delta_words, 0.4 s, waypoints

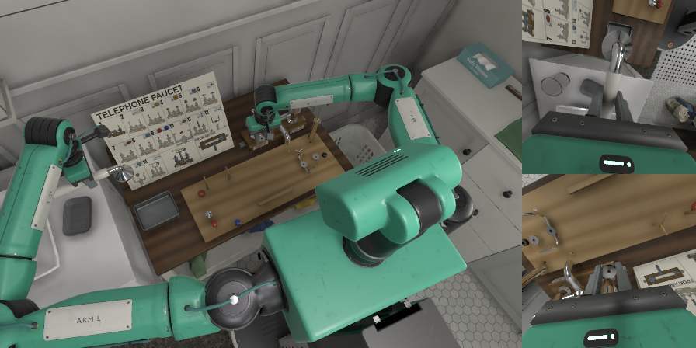R 67 981 660, 0 100 -1, -94 0 -35, 25. L -405 798 387, 0 100 0, 49 0 -87, 23. Base. Camera 1141, 6 88 46, 100 -7 0

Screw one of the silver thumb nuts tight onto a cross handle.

R left 16 up 55 away 75 ccw 33 close 25 L up 1 tipaway 0 close 23
